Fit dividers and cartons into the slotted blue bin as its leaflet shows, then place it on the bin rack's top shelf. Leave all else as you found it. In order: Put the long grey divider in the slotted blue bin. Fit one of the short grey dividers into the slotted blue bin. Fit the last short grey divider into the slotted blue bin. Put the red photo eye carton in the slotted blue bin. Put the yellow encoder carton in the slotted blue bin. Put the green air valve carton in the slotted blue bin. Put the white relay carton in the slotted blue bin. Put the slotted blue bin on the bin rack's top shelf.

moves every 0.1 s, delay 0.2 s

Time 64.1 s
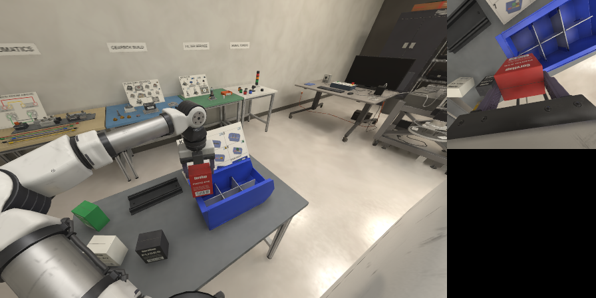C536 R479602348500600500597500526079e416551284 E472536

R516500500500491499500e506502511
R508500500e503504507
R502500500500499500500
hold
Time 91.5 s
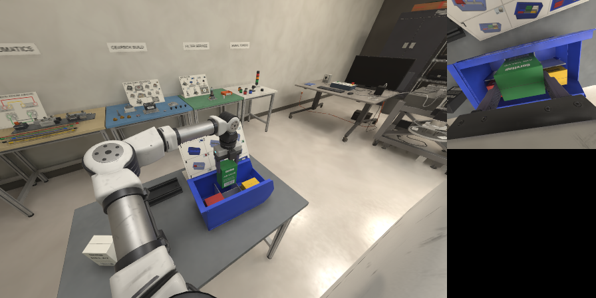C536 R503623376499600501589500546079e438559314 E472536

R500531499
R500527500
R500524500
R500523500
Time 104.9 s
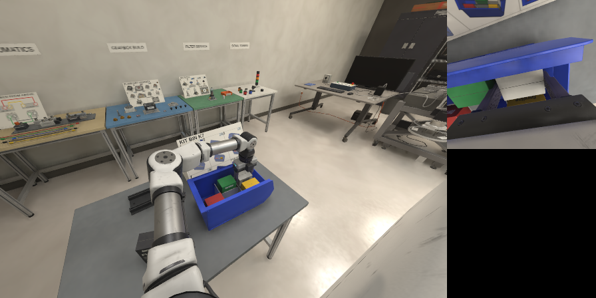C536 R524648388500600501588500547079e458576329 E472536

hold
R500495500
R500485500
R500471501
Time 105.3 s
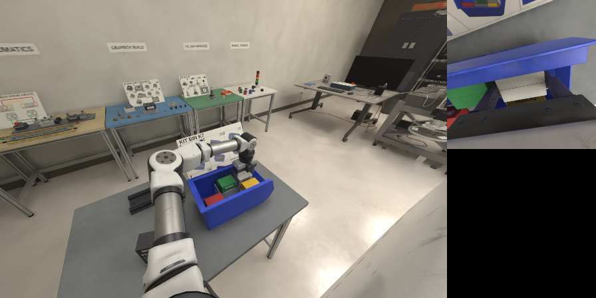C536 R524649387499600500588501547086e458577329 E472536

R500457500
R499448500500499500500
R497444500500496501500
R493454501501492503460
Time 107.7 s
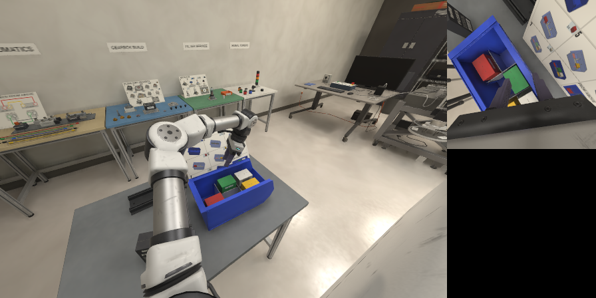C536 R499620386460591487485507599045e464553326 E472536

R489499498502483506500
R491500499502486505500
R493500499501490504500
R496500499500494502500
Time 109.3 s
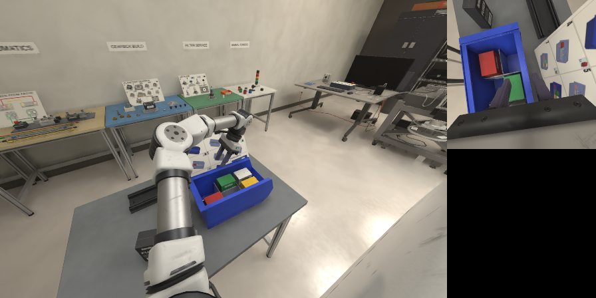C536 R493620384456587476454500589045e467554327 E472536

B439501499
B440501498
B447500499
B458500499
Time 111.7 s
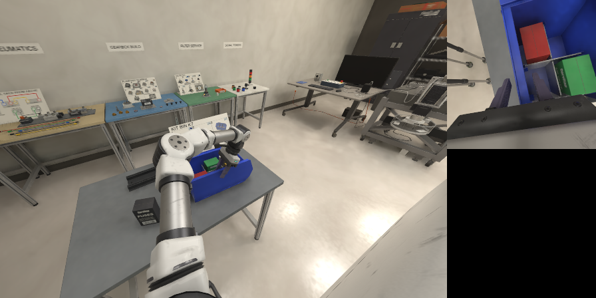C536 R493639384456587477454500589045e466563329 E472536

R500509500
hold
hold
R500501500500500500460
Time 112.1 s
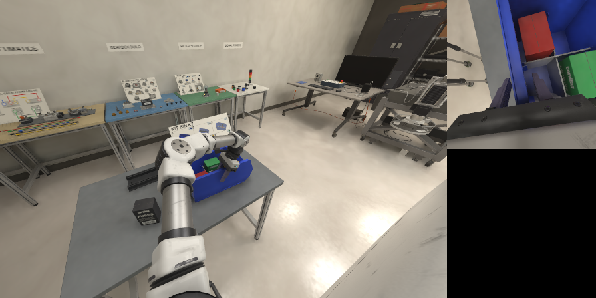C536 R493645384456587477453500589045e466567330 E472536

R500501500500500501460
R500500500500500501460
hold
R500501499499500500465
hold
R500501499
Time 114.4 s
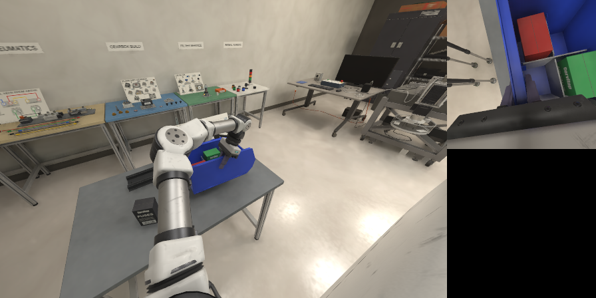C536 R493625384456586475453502588018e466557327 E472536

R500496501505500501500 E492497
E471490
E438479
R501495501504500502500 E402467
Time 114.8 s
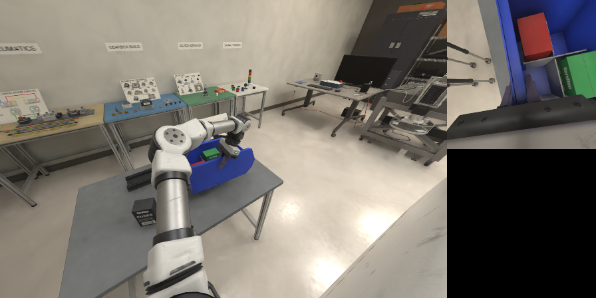C536 R491625383457587476452501588018e465557327 E471536

E373458
E357453
E356452
E370457
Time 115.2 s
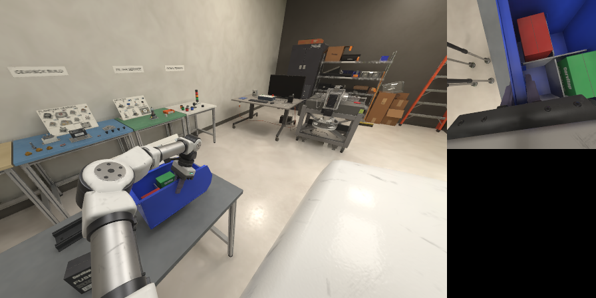C529 R434628369468587461423500564018e431559306 E449528

E398466
E435478
hold
hold
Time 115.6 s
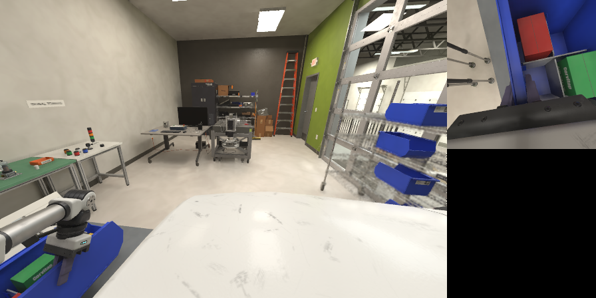C519 R373631318492587451401500517018e401563262 E419519

hold
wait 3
E501500
E513500
E537500
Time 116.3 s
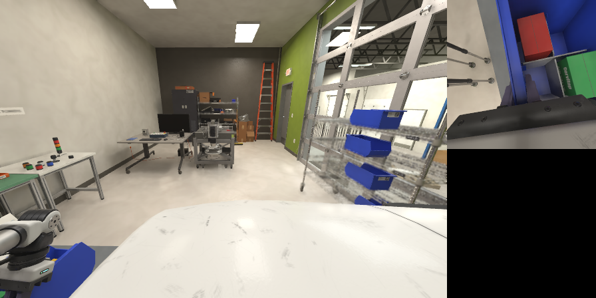C517 R366632308496587450400500509018e399563254 E415517

E570500
E604500
E633500
E652500
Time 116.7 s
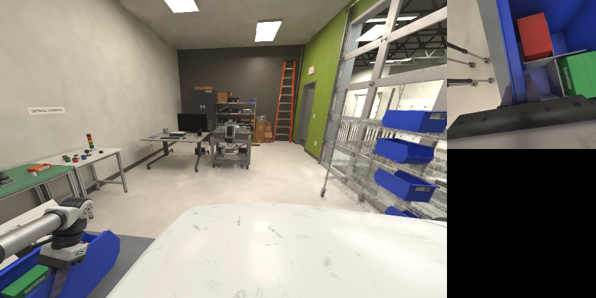C517 R381632328488587452403500525018e404563270 E424517

E661500
E658500
E644500
E619500
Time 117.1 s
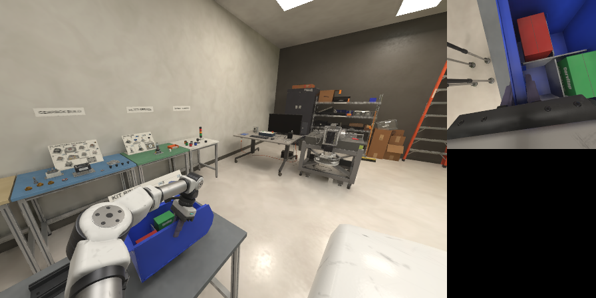C517 R459632378462587467435500576018e445563316 E459517

E586500
hold
hold
hold
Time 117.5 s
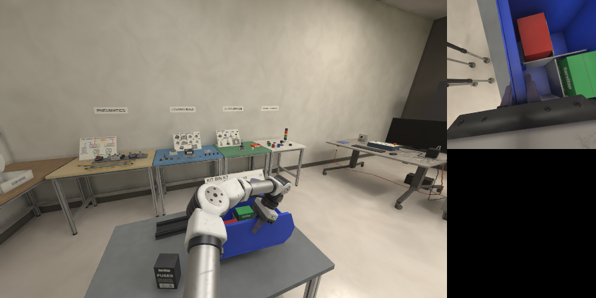C517 R533632379451587489478500598018e492563331 E487517

hold
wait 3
B501500499
B503497495
B505493487
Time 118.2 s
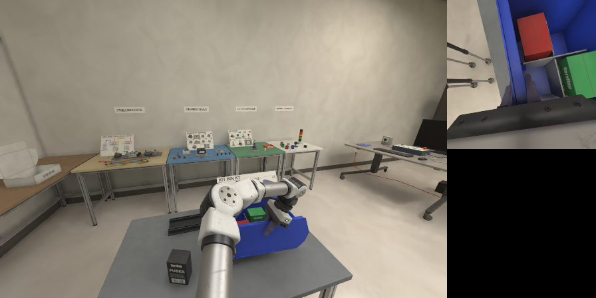C517 R541632377451587491483500599018e498563331 E490517

B509487477
B512482467
B516477459
B519473452
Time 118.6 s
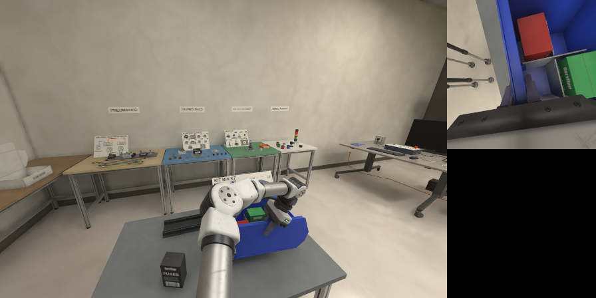C517 R541632377451587491483500598018e498564332 E490517

B522470445
B524466437
R501495500504500501500 B525462431
B527458426
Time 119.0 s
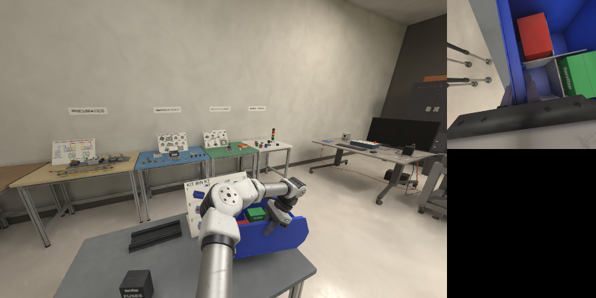C517 R541632377451587491483500599018e498563331 E490517

B529456422
R502495501 B530454418
B531453416
B531452414
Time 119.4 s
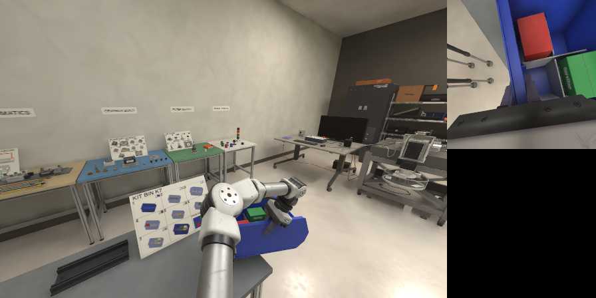C517 R541632377450586491483500598018e498563331 E490517

B531452414
R501495500504500501500 B531452414
B531453416
B530454418
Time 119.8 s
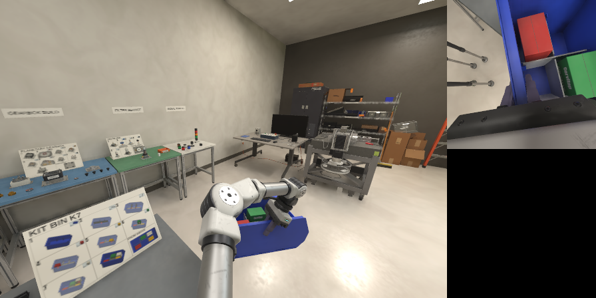C517 R541632377450586491483500599018e498563331 E490517

B529456422
R500495499503500501500 B527458426
B526461431
R500495500 B524465437
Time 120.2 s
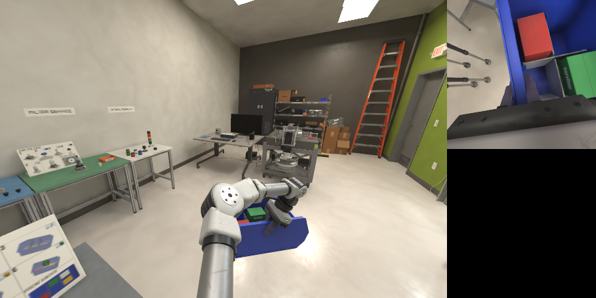C517 R541632377450586491483500599018e498563331 E490517

B521469443
B518474451
B516478459
B513483468
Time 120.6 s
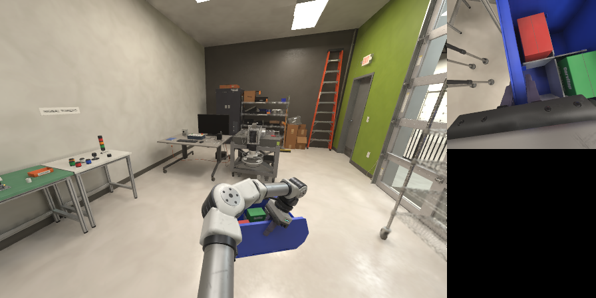C517 R541632377449586491483501599018e498564331 E490517

B510487476
B506492485
hold
B503499498
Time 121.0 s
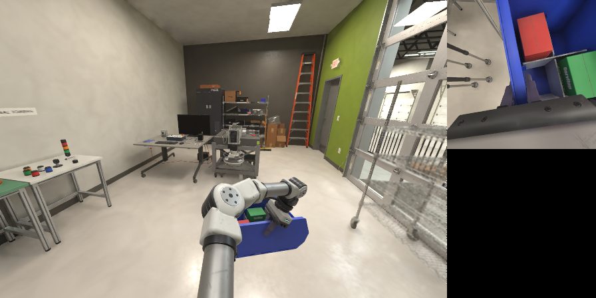C517 R541632377449586491483501599018e498564331 E490517

B507500499
B512500498
R502497502504500499500 B517500497
B523499496
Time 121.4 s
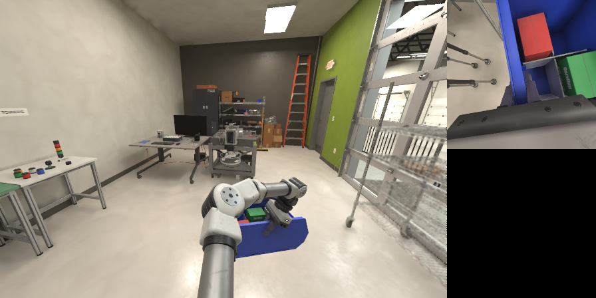C517 R541632377449586491483501599018e499564332 E490517

R501495500505500499500 B528499495
R501495501 B532499494
B536499493
B541499492
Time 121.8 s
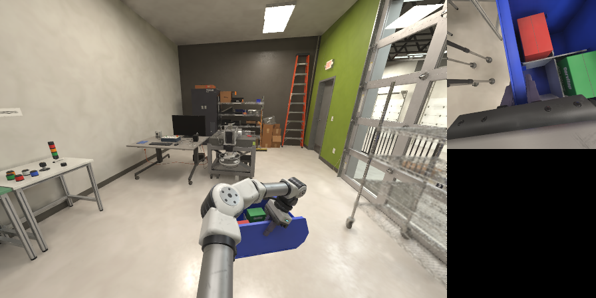C517 R541632377450586491483500599018e498564332 E490517

B545499491
B549499491
B553498490
B557498490
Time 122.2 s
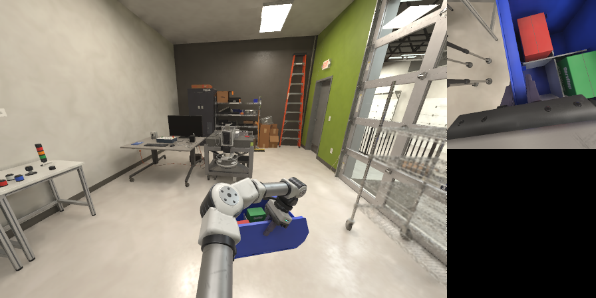C517 R541632377450586491483500599018e498563332 E490517

B560498489
B564498488
B567498487
B570498487
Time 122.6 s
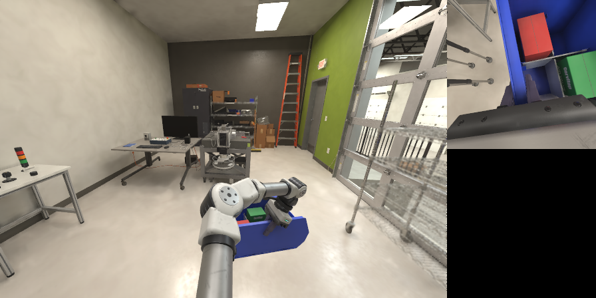C517 R541632377450586491483500599018e498563331 E490517

B572498487
B574498486
B576498486
B577497485
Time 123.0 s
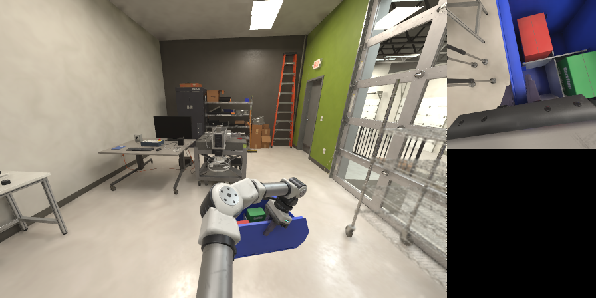C517 R541632377450586491483500599018e498563331 E490517

B579497485
B580497485
B581498485
B581498485
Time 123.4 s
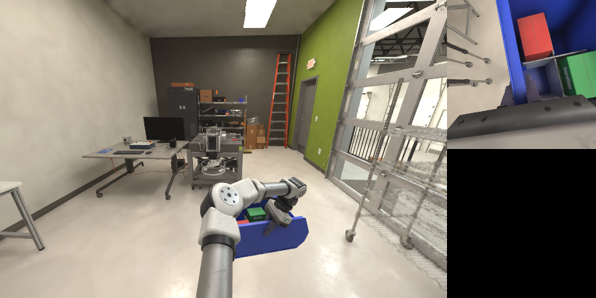C517 R541632377450586491483500599018e498563331 E490517

B581497485
B581497485
B580497485
B580498485
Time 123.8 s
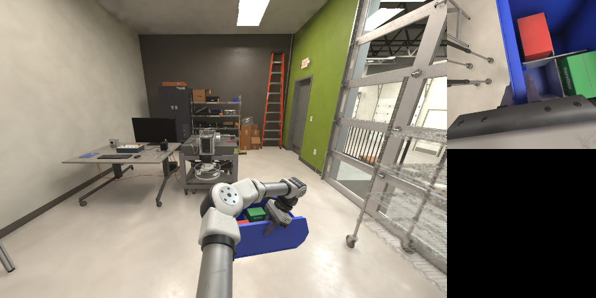C517 R541632377450586491483500599018e498563331 E490517

B578498486
B577498486
B575497486
B573497486
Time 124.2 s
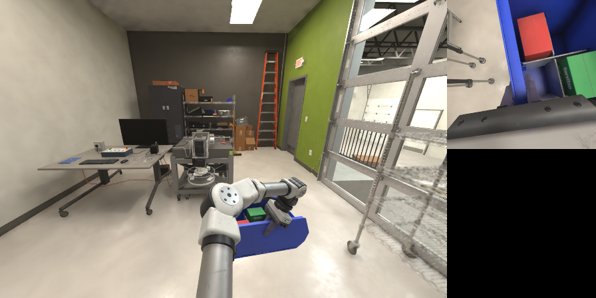C517 R541632377450586491483500599018e498563331 E490517

B571498487
B568498487
B565498488
B562498488
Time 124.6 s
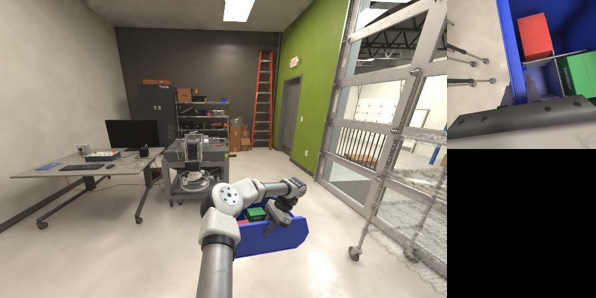C517 R541632377450586491483500599018e498563331 E490517

B559498489
B555499490
B551499491
B547499491
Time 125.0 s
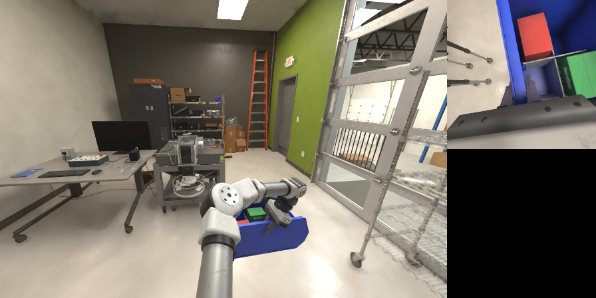C517 R541632377450586491483500599018e498563331 E490517

B543499492
B538499493
B534499494
B529499494
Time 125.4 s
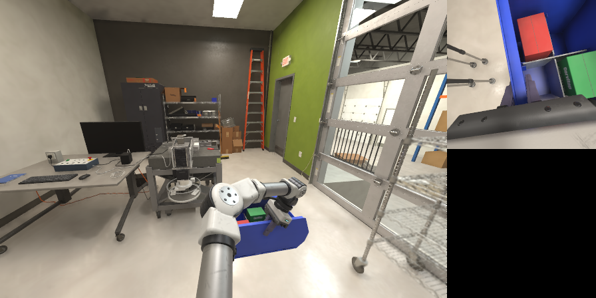C517 R541632377450586491483500599018e498563331 E490517

B525499495
B519499496
B515500498
B509500499
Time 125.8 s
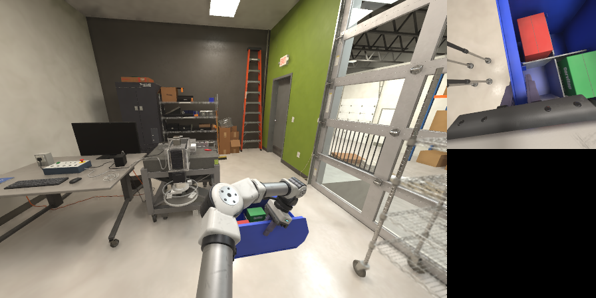C517 R541632377450586491483500599018e498563331 E490517

B505500499
B503501497
B505504492
B510508486
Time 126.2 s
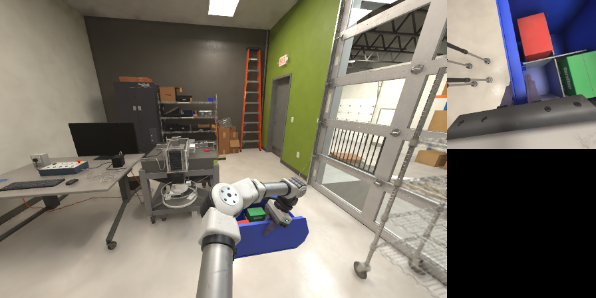C517 R541632377450586491483500599018e498563331 E490517

B515511479
B520515472
B525518465
B530521459
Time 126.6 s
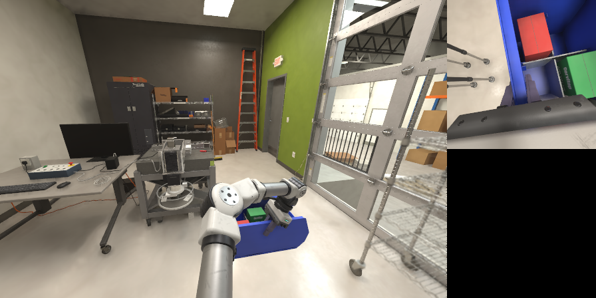C517 R541632377450586491483500599018e498563332 E490517

B534523454
B538526448
B541529442
B545531437
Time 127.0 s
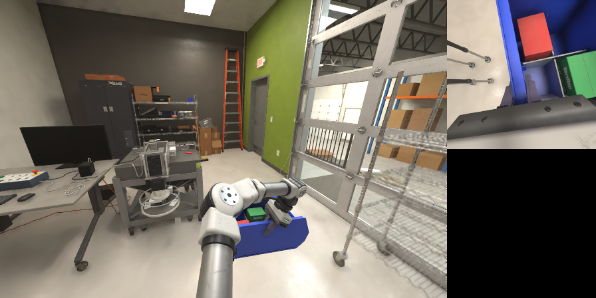C517 R541632377450586491483500599018e498563332 E490517

B549533433
B553535428
B555537424
B558538421
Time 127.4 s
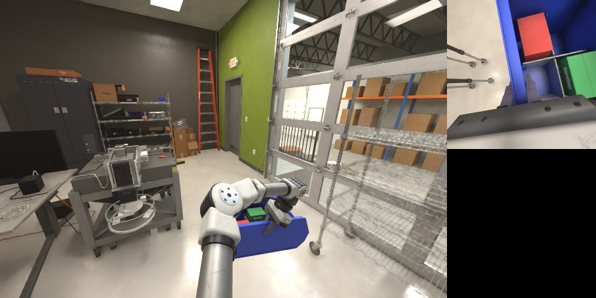C517 R541632377450586491483500599018e498563332 E490517

B560539418
B562540415
B563541413
B564542412
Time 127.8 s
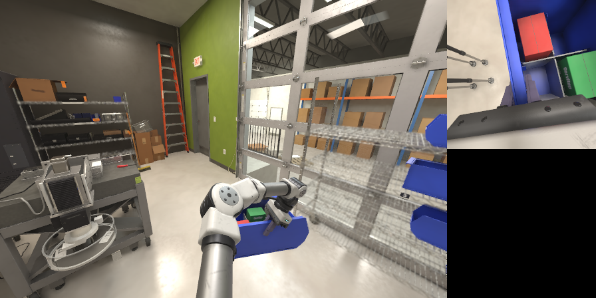C517 R541632377450586491483500599018e498563332 E490517

B565542412
B566542411
B566542411
B565542412
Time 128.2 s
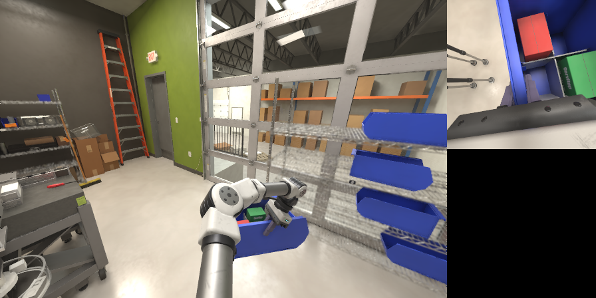C517 R541632377451586491483500599018e498563332 E490517

B563541413
B562540415
B560540417
B559539420
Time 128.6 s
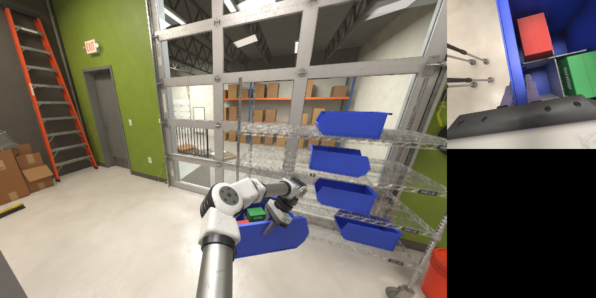C517 R541632377451586491483500599018e498563331 E490517

B556537423
B553535427
B550533431
B546532436
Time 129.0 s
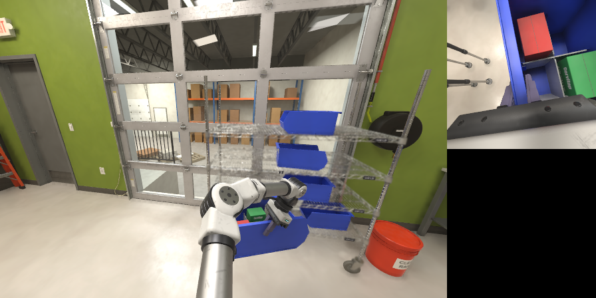C517 R541632377451586491483500599018e498563331 E490517

B543530441
B539527446
B535524452
B530521458
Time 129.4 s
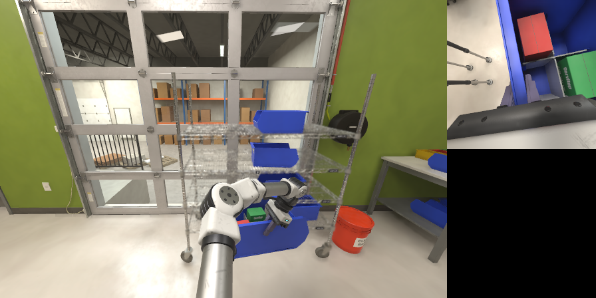C517 R541632377450586491483500599018e498563331 E490517

B525518464
B521515470
B516512477
B512509483
